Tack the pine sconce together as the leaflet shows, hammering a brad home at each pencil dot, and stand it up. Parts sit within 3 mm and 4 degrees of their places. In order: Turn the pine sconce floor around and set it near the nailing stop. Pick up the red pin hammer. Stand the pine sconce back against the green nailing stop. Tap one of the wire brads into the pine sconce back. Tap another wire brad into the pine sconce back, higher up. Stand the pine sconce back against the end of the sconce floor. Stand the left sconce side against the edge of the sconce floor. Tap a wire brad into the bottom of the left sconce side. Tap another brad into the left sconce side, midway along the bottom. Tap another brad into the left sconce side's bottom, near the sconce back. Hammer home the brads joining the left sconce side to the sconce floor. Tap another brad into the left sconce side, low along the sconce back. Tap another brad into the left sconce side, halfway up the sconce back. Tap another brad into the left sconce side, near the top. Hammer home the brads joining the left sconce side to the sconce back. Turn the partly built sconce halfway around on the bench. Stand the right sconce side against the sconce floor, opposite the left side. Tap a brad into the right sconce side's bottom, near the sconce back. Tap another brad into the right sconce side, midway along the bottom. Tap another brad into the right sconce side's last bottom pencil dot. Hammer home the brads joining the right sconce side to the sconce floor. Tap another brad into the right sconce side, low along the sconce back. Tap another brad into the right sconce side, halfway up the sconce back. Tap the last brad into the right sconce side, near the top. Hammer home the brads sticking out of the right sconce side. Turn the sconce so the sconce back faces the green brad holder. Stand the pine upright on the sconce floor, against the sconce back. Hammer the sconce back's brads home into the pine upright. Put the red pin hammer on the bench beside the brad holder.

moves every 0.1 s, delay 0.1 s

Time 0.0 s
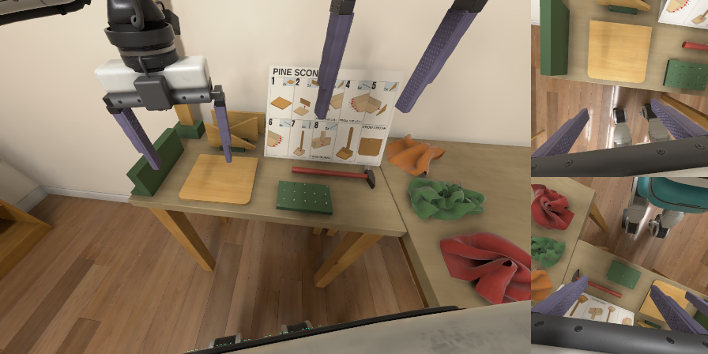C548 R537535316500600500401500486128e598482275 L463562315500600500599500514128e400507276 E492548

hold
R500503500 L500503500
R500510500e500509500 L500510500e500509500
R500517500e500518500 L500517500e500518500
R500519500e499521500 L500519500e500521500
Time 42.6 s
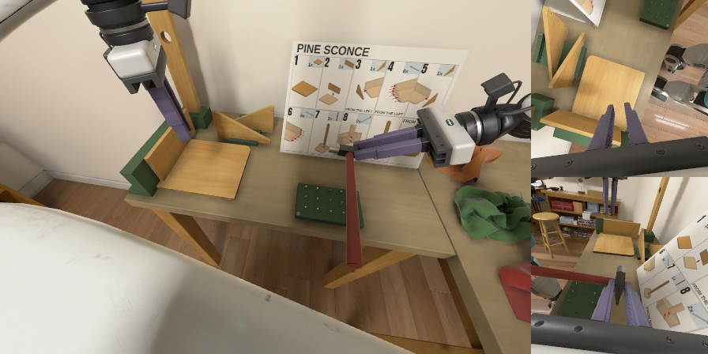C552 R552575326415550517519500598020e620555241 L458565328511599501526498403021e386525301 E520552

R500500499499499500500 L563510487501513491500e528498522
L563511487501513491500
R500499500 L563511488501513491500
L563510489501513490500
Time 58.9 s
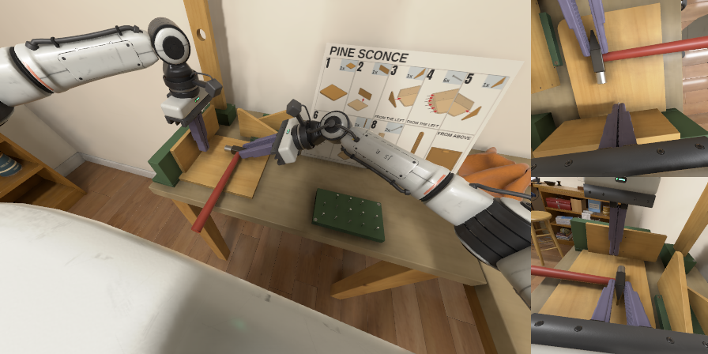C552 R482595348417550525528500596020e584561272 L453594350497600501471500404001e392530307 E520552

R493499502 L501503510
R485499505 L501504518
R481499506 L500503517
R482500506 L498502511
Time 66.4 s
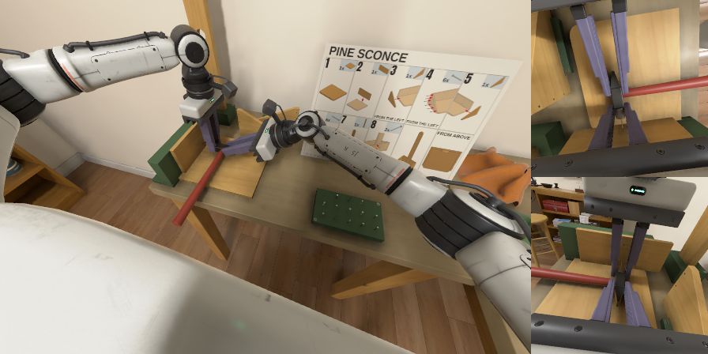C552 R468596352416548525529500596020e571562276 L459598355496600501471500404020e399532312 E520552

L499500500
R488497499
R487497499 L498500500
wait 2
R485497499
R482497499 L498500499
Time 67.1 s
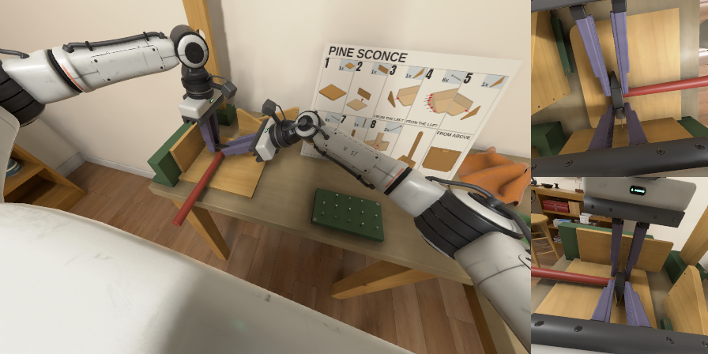C552 R468596352416548525529500596020e570562276 L459598355496600501471500404020e399532312 E520552

R480496499500500504500
R478496500501500505500 L499499500
L499499500
R477495500 L498499500
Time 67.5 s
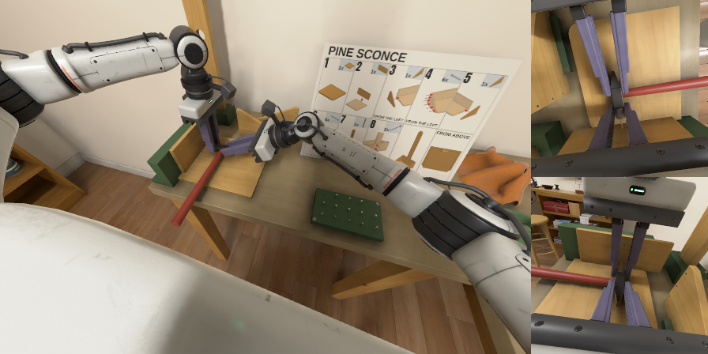C552 R467596353416547525529500596020e569562276 L458598355495600501471500404020e398532312 E520552

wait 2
R476495500
R475495500
R473495500 L497499499
hold
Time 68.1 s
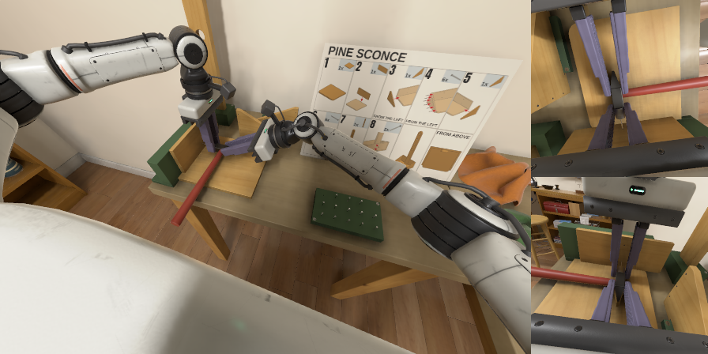C552 R467596353416548525528500596020e569562276 L458598355496600501471500404020e398532312 E520552

R473494500
hold
hold
R474494500 L499499500
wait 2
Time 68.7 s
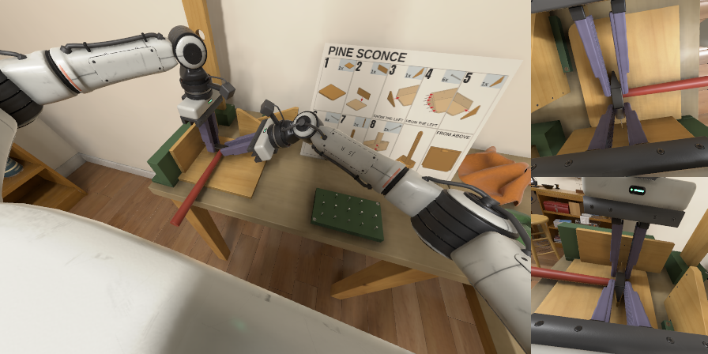C552 R467596353416548525528500596020e568562276 L457598355496600501470500404020e398532312 E520552

R474495500501500505500 L498499499
hold
hold
R474494500
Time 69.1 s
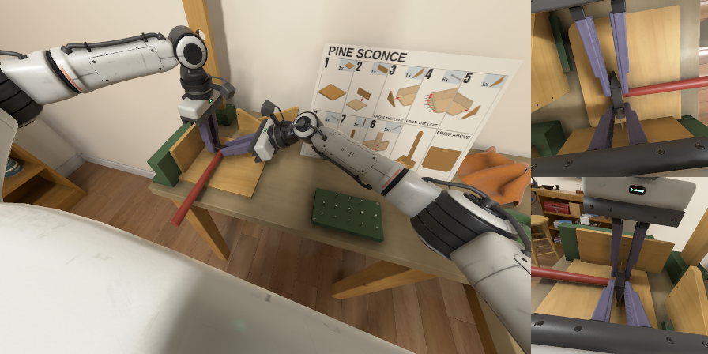C552 R467596353416547525528500596020e568563276 L457598355496600501471500404020e398532312 E520552

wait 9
R474494500
hold
hold
hold
hold
L498499500
hold
hold
hold
hold
hold
hold
hold
hold
R474494500
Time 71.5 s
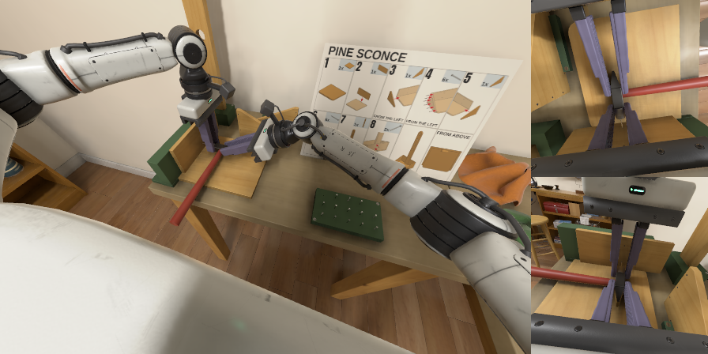C552 R466596353416547525528500596020e568562276 L457598355496600501470500404020e398532312 E520552

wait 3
R481495499501500504500
R487496498500500502500
R494496497
R499497496500500501500 L498500500500499500515
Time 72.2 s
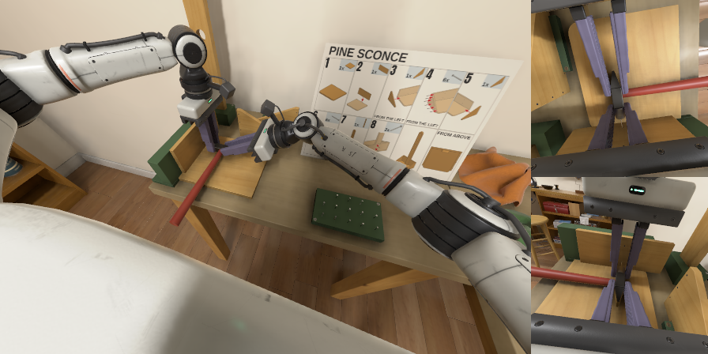C552 R467596352416548525529500596020e569562276 L458598355496600501470500405020e398532311 E520552

R503498496 L498500500
R506499496499499500500
R508499497 L499501502
R506500498
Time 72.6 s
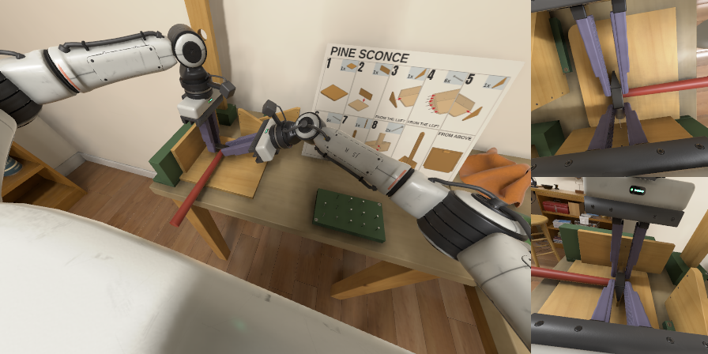C552 R468596351416548526529500596020e572562276 L459597354498600501470500405020e398532311 E520552

hold
L499500499
hold
hold
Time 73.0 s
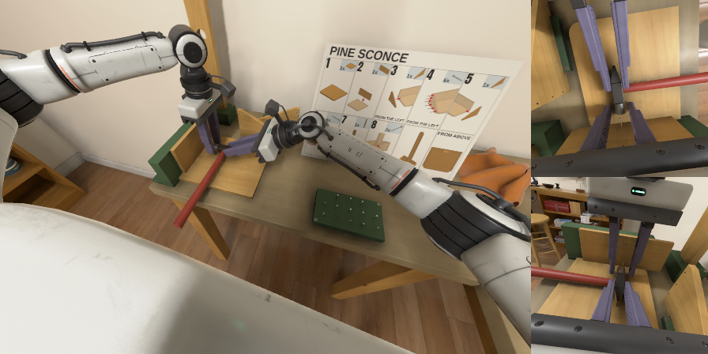C552 R470596351416548525528500596020e573562275 L458598355497600501471500404035e399532311 E520552

hold
R515490495499500500500 L503484500500500499500
R531481490499500499500 L506468499499501498500
R543478486499500499500 L508462497499501498500
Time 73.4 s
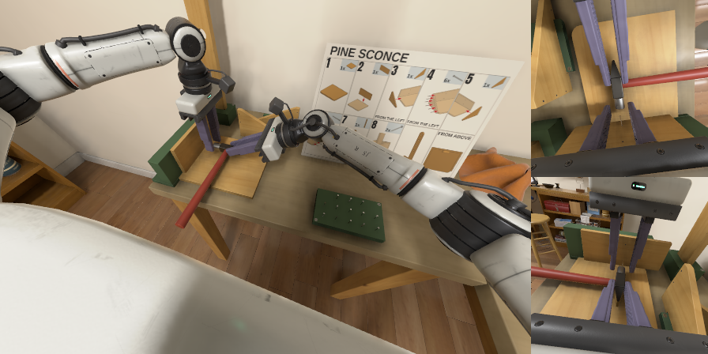C552 R474593350417549525529500596020e576561275 L459593355498600501471500404035e399531311 E520552

R548480482 L511465494499500498500e504485501
R553483479 L520474487499499496500
R556485477 L531484479499500495496
R557487476 L542492471498500494500
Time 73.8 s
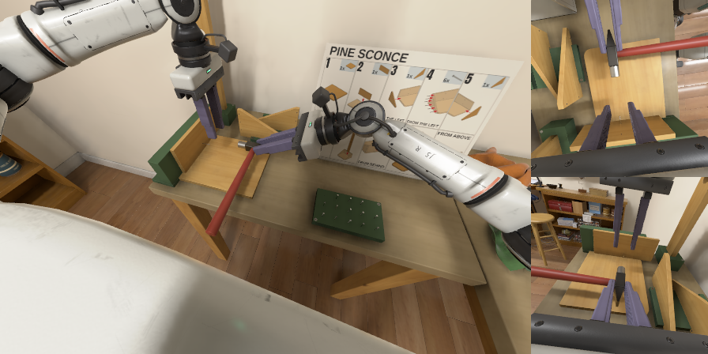C552 R496585342417550525529500596020e595557267 L466579350503600500471500404035e400526312 E520552

R557487477 L549496466497500492493
R557488477 L551498463497500492500e516498508
R557490478 L552498463497500492492e519498509
R558491480 L552498463497500491500e521499509
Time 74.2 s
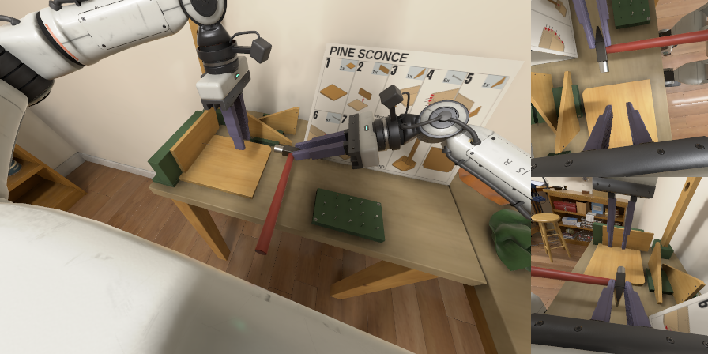C552 R521580331417550525529500596020e612556252 L488577335513599496471500404026e407525315 E520552

R559492482 L552498463497500491497
R559493482 L552497464497500491500
R559493482 L552497464497500491497
R559493482e514490471 L550499465497500491500e529500507
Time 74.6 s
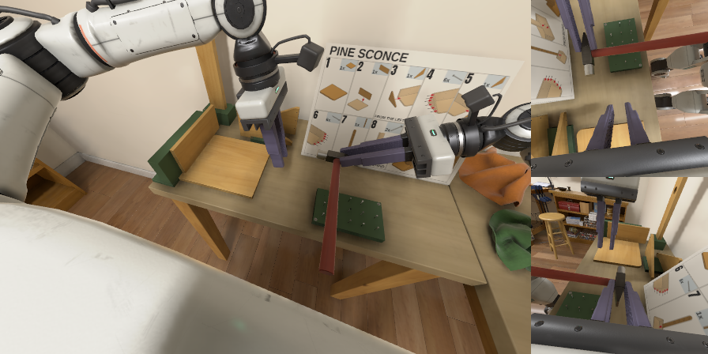C552 R547576323417550525528500596020e622554237 L511576319526596492471500404020e418525320 E520552

R554494483 L546501468497500492500
R533496490 L538511475498501494500
R511499497 L530524483499501496500
L521533491
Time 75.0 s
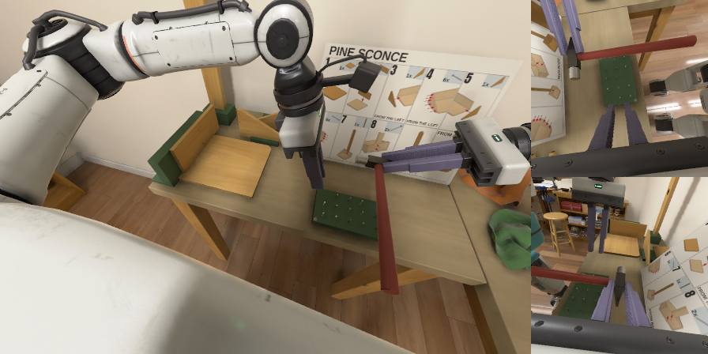C552 R565574318417550525528500596020e627551227 L530580306534593489470500405020e431526323 E520552

L515535495
L508523497
hold
L500500501
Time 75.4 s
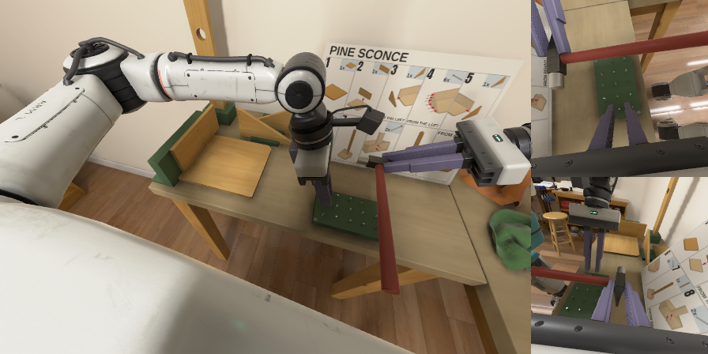C552 R565574318417550525529500596020e627551227 L535591304535593489470500405020e437533324 E520552

hold
L500501500
L500507500
L501513501e501502500
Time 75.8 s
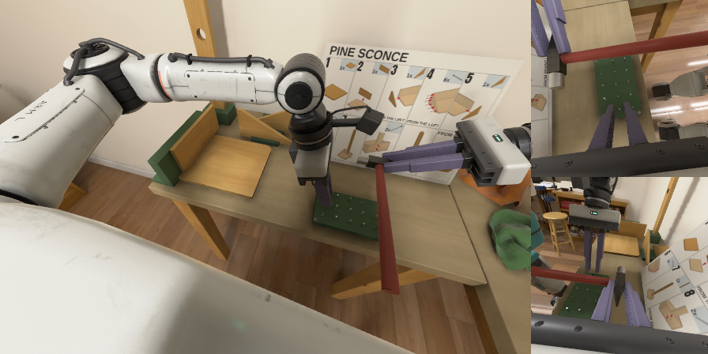C552 R565574318417550525529500596020e627551227 L535592304536593489470500405020e437533324 E520552

L501512501e500502501
L501508501
L500505500
hold
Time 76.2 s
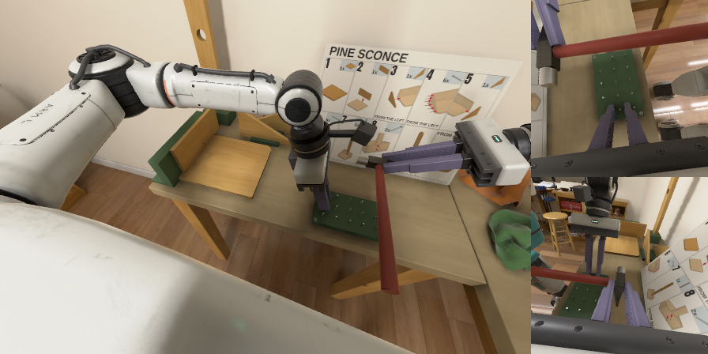C552 R565575318417550525529500596020e627551227 L536597304535593489470500405020e437535324 E520552

hold
L500499500500500500480
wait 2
L500500500
hold
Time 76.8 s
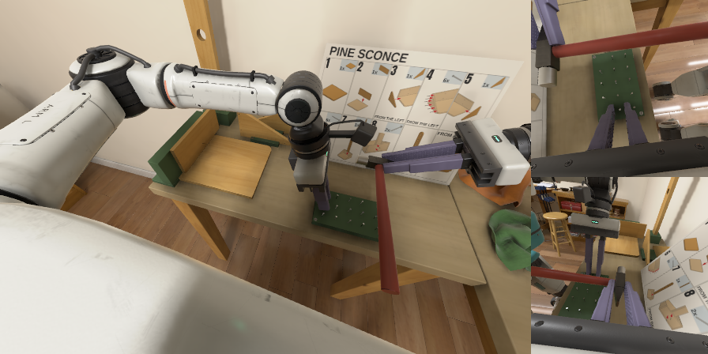C552 R565575318417550525529500596020e627551227 L536597304535593489470500405012e437535324 E520552

hold
hold
hold
L499490500
L499480504500500501500
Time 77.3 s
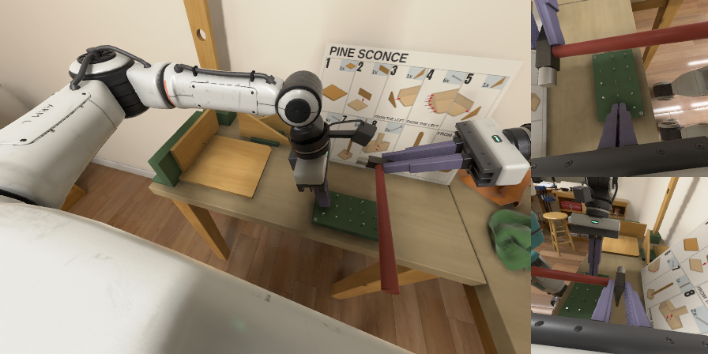C552 R565575318417550525529500596020e627551227 L536596304535593489470500405002e437535324 E520552

L495483517502499506500
L490492531504499512500
L488495540505500515500
L487496543505500516500
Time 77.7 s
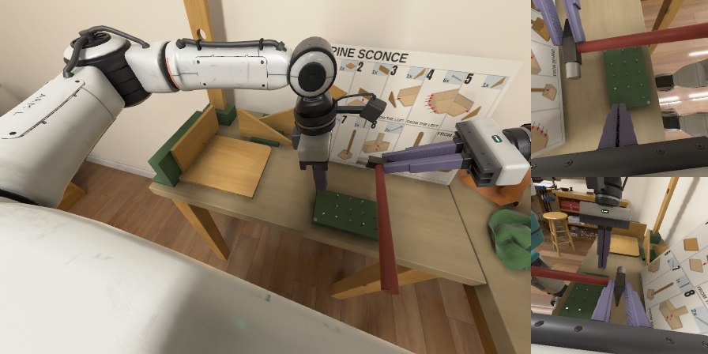C552 R565575318417550525529500596020e627551227 L533590314524597493471500404002e440530324 E520552

L486497541505500516500
L486500537505500514500
L484508527504499509500e507496499
L482516517503500504500e493501501
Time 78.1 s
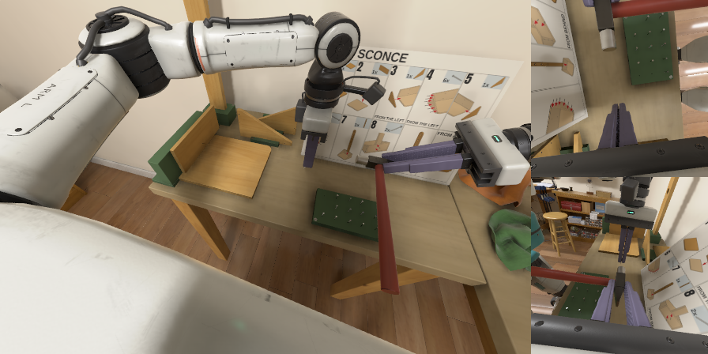C552 R565575318417550525529500596020e627551227 L527590331502600498471499404002e450525323 E520552

L483520509501500501500
L486520505
L495517502
L503514499
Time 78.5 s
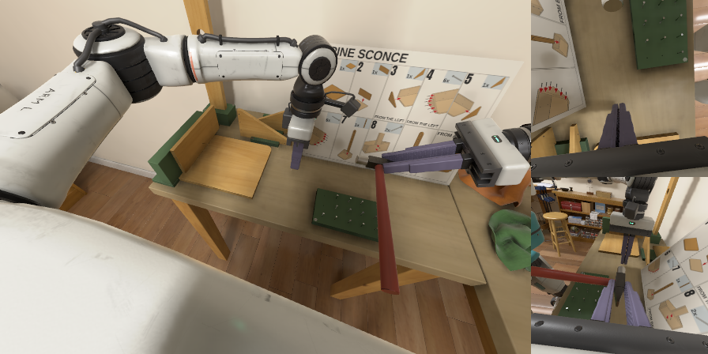C552 R565575318417550525529500596020e627551227 L520598335501600500471500404002e446527323 E520552

L505514498
L504516498
L503509499
hold
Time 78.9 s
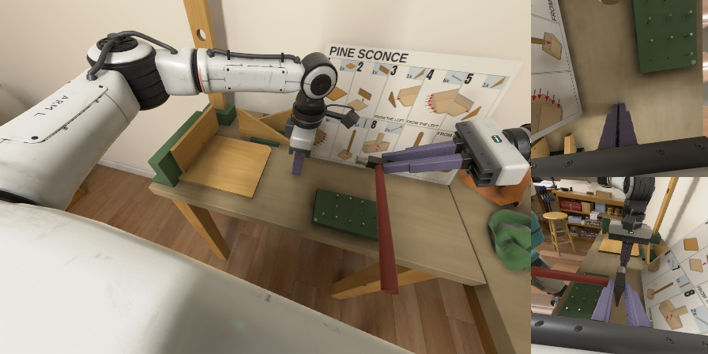C552 R565575318417550525529500596020e627551227 L522603334500600500471500404002e447530323 E520552

hold
L500500500500500500510
L500500500500500500506
L500500500500500500508
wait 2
